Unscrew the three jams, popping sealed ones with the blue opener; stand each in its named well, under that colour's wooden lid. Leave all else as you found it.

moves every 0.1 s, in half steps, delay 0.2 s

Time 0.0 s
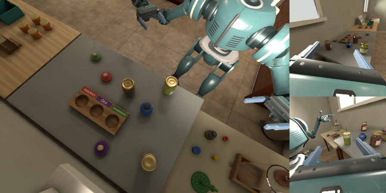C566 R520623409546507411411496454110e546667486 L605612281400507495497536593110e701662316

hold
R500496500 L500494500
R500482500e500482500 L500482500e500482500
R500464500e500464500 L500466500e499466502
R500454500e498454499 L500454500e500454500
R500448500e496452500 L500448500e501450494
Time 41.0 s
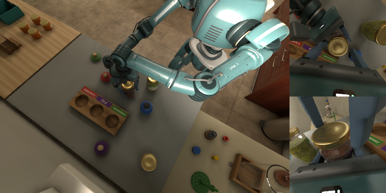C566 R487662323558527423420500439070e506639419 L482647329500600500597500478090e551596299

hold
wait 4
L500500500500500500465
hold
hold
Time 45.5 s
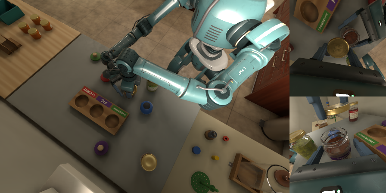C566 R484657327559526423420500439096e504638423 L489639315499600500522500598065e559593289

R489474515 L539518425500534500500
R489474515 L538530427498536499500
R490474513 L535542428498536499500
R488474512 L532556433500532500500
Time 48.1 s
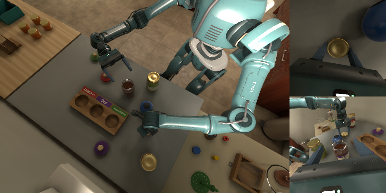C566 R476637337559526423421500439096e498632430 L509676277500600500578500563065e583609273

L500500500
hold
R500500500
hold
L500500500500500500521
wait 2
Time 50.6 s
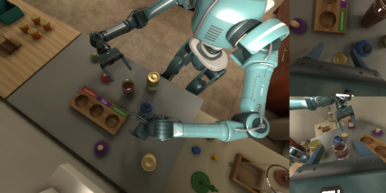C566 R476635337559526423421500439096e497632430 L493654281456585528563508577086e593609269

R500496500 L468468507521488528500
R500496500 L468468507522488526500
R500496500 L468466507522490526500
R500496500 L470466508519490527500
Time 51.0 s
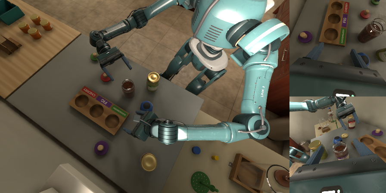C566 R476634337559526423421500439096e497631430 L486647283437569535555508583086e596612269

R500496500 L471466506519490527500
R500496500 L471466506519490527500
R500496500 L471466506520490525500
R500496500 L474468505520490525500
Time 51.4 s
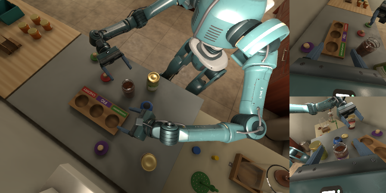C566 R476633337559526423421500439096e497631430 L480640284422549539547505588086e598617270

R500496500 L480476502514492520500
L487486502509494512500
L493492500
hold
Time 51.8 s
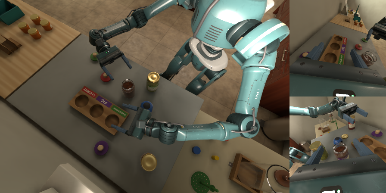C566 R476632337559526423421500439096e497631430 L474633285412529538540500592086e597622272

hold
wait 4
R502500501
hold
R499500502
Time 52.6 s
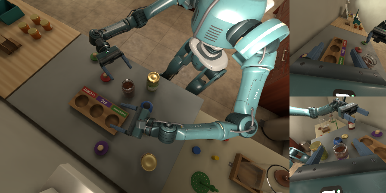C566 R476632337559526423421500439096e497631430 L473632285411526537538500592086e597623273

hold
B500500501
B502498509
B505494522
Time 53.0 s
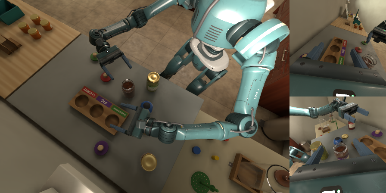C566 R476632337559526423421500439096e497631431 L473632285411526537538500592086e597623273

L500500500 B508490536
L500500500 B511488549
B513486560
R501500498 B515484567
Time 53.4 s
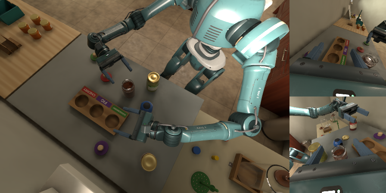C566 R477632332562526426423500436096e492631425 L477632280409526533534500594086e602623274

B516482571
B516482572
B515483570
B514485565
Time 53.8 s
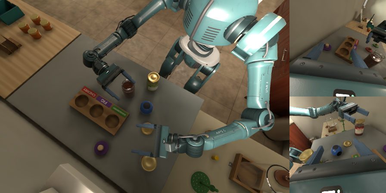C566 R484632310577526441439500421096e480631406 L495632260404526513513500599086e618623279

B513486557
B510489546
B507492533
B504495519
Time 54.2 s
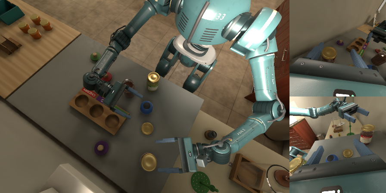C566 R495632292587526458456500410096e472631385 L516632244404526494493500600086e632623288

hold
hold
hold
hold
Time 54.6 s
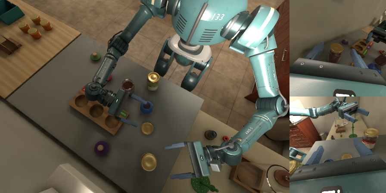C566 R499632286589526464462500407096e470631377 L523632240404526487486500599086e637623292

hold
hold
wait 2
L491512499500500500514
L480528498
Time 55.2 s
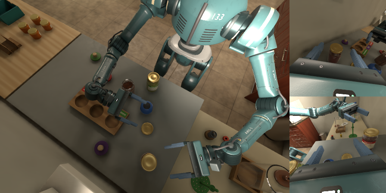C566 R499632286589526463462500408096e470631378 L523632240404526487487500599086e636623292

L465550496
L456564495
L449572496
L450570494499500502500
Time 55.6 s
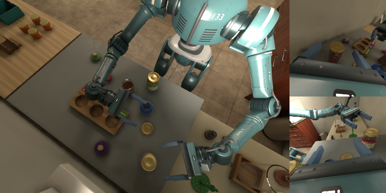C566 R499632286589526463462500408096e470631378 L518640240404526487487500599100e632626292

L452566495
L455562494
L459552495
L465540496
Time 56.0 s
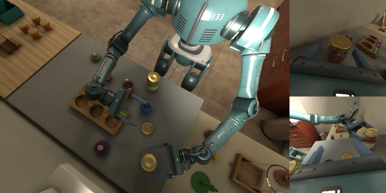C566 R499632286589526463462500408096e470631378 L507655239404526488487500599100e617634295

L476526498
L485514498
L494506499
hold
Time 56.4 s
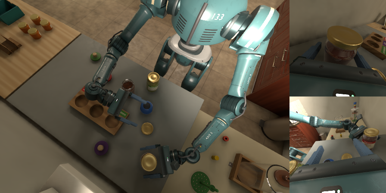C566 R499632286589526463462500408096e470631378 L500663238404526488487500599100e606636298

hold
R500500500500500500492 L500500500500500500460
L500500500500500500460
L500500500500500500464
hold
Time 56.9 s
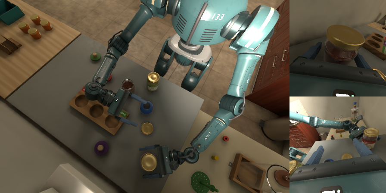C566 R499632286589526463462500408096e470631378 L500664238404526488487500599100e604636298

hold
L501500498
L501498498
R506500501504502505500 L501486498
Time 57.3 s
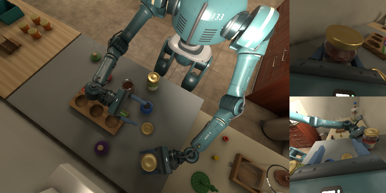C566 R499632286589526463462500408088e470631378 L500664238404526488487500599071e604636298

R514498504508506509500 L503472502500502500500
R525496508514510515500 L510450519500506500500
R532494512518512520500 L518442541500510500500
R536494514521514524500 L529452558500514500500
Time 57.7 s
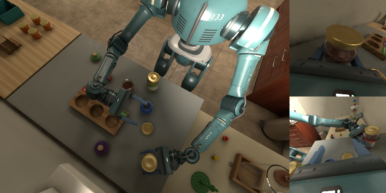C566 R501632286588530462460502408088e469631379 L500662238404526488487500599070e606636297

R536496514521514524500 L534470569500518500500
R536494514521514524500 L536480574499518502500
R536494514523514525500 L536486577499518502500
R536494514523516525500 L539488576500516500500
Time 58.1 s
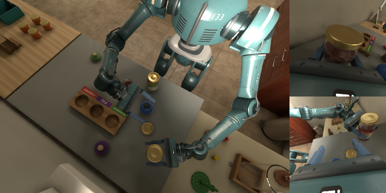C566 R508631289577550460450508414088e465629382 L506652249404526497497500600070e620634295

R535494516521516524500 L538492573500516500500
R535492516521514524500 L538494573500516500500
R533492515523514525500 L537496575500514500500
R535492516523514525500 L537498575500514500500
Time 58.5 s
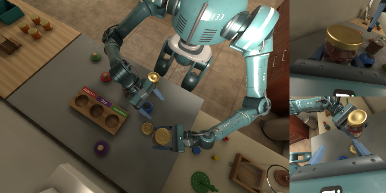C566 R516630292563567462440511421088e464622379 L513650264404526507508500600070e633635297

R534492517522514522500 L538502573500514500500
R534492517522514522500 L538504573499514502500
R534492517523514525500 L538508573502516501500
R535490516523514525500 L538512571502516501500
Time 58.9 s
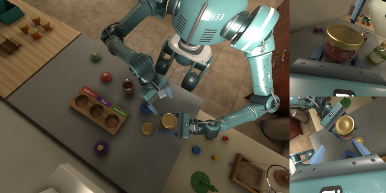C566 R523629295546583468430512430088e466613372 L521650280405527517518500598070e644634301

R534490517521516524500 L538518571500518500500
R534490517520516525500 L536526570500518500500
R533488519521514524500e547448458 L533532563500516500500
R536488518521514524500e546440464 L520540537500510500500
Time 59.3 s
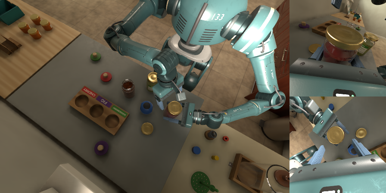C566 R532627299525595481420509441088e473604362 L530653298408526530531500595070e652635305

R531490518519514523500e549440468 L506540513
R524492514516510516500e542452476 L501530503500502500500
R516494509512506512500e529466487 L500516500
R507496504
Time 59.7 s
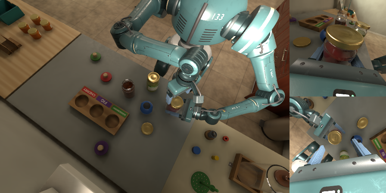C566 R539624303505600495413502452088e483592354 L535662307411526537538500592070e655638310

L501504498
hold
hold
hold
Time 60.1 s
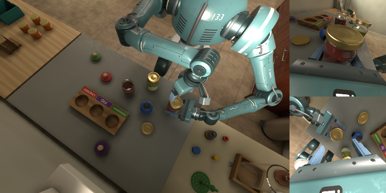C566 R541624304500600500411500454088e487587352 L535663307411525538539500592070e655639310

R500500500
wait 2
R501502498500506500500
R501502498500514500500e499486502
R503504499500522500500e498474503
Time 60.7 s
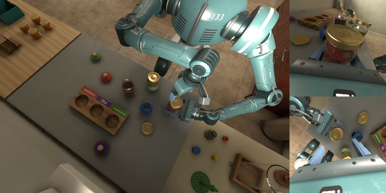C566 R541624305500600500411500454088e487587353 L535663307411526538539500592070e655639310

R504504498500528500500e501472503
R505504499500532500500e500474504
R505504499500532500500
R503502499500524500500
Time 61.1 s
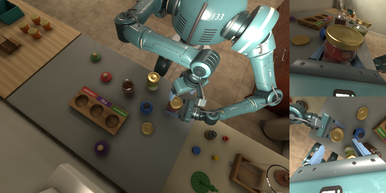C566 R542624304500600500404500471088e487583353 L535663307411526538539500592070e655639310

R501502498500516500500
hold
hold
hold
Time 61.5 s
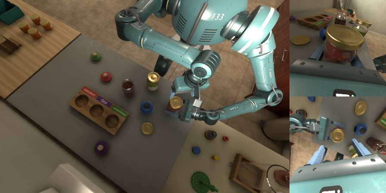C566 R543625304500600500401500488088e487581353 L535663307411526538539500592070e655639310

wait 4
R500516500
R502536501
R503564499
R501582498
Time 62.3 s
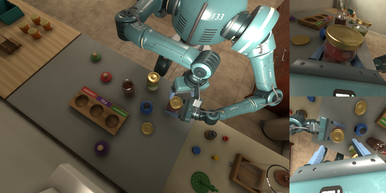C566 R543626304500600500401500487088e487582353 L535663307411526537539500592070e655639310

R500580500
R502568501
R502546501
R500526500
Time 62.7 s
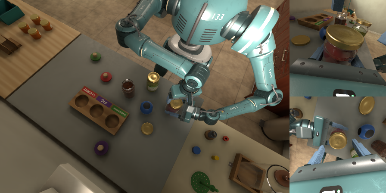C566 R543642304500600500401500487088e486590353 L535663307411526537539500592070e655639310

hold
hold
hold
R501500498
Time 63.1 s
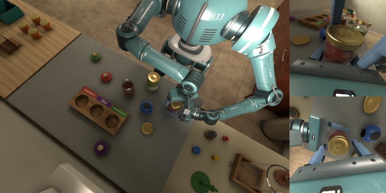C566 R543649304500600500401500487088e486593353 L535663307411526537539500592070e655639310

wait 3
R498498499
R497494498
hold
L500504500
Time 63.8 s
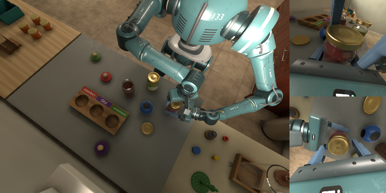C566 R543648304500600500401500487088e486593353 L535664307411526537539500592070e655639310

hold
hold
R500500500501500498466
hold
hold
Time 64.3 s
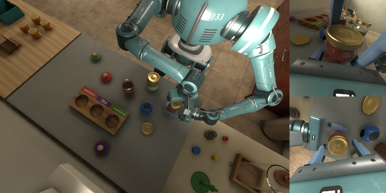C566 R543648304500600500401500487088e486593353 L535663307411526537539500592070e655639310

hold
hold
hold
R501500498500490500500
